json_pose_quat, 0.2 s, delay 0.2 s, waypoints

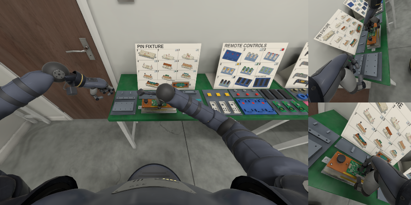R 494 -31 856, -6 3 -100, 99 -9 -6, 7, tips 18 31 107, 18 63 108, 6 43 74, -10 41 64, -22 39 59. L 493 262 925, 0 0 -100, -58 81 -1, 11, tips 18 -28 106, 17 -66 108, 7 -43 74, -10 -40 66, -21 -39 59. Base. Head 0 52. Camera 125 0 1347, 62 0 -79, 0 -100 0
{"right": {"position": [0.494, -0.031, 0.856], "rotation": [0.031, -0.736, -0.676, 0.012], "gripper": 0.007, "thumb": [0.018, 0.031, 0.107], "index": [0.018, 0.063, 0.108], "middle": [0.006, 0.043, 0.074], "ring": [-0.010, 0.041, 0.064], "little": [-0.022, 0.039, 0.059]}, "left": {"position": [0.493, 0.262, 0.925], "rotation": [0.001, -0.306, 0.952, -0.003], "gripper": 0.011, "thumb": [0.018, -0.028, 0.106], "index": [0.017, -0.066, 0.108], "middle": [0.007, -0.043, 0.074], "ring": [-0.010, -0.040, 0.066], "little": [-0.021, -0.039, 0.059]}, "base": [0.000, 0.000, 0.000], "head": [0.000, 0.908]}

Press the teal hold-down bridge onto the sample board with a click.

{"right": {"position": [0.493, -0.031, 0.887], "rotation": [0.035, -0.736, -0.676, 0.014], "ring": [-0.010, 0.041, 0.065]}, "left": {"position": [0.492, 0.262, 0.925], "rotation": [0.001, -0.311, 0.950, -0.003], "gripper": 0.012, "thumb": [0.017, -0.028, 0.106]}, "head": [-0.002, 0.908]}
